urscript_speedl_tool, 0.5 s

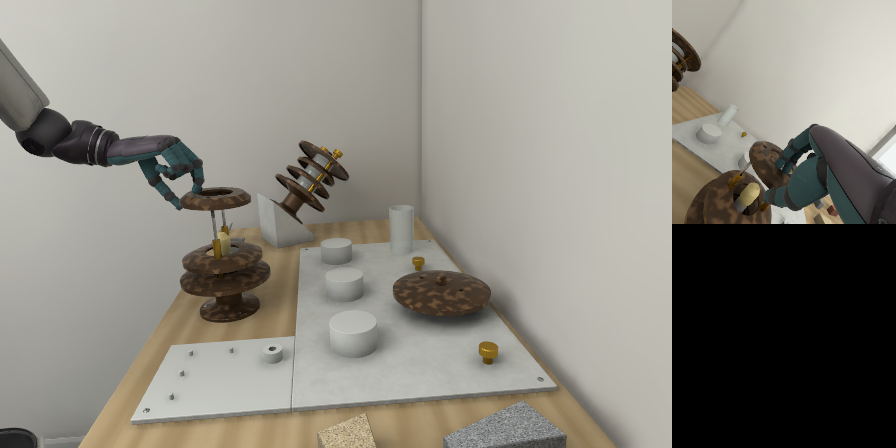R -254 150 760, 55 83 5, 82 -56 12, 27, tips 16 11 126, 21 53 124, 5 53 123, -10 40 66, -21 39 60. Base. Camera 1197, -1 28 96, 100 5 0

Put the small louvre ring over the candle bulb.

speedl(in_tool([-0.001, -0.018, 0.026, -0.05, 0.05, -0.07]), a=5)
rq_move(224)
set_thumb([0.000, 0.000, 0.000])
set_index([0.000, 0.000, 0.000])
set_middle([0.000, 0.000, 0.000])
set_ring([0.000, 0.000, 0.000])
set_little([0.000, 0.000, 0.000])
set_base([0.000, 0.000, 0.000])
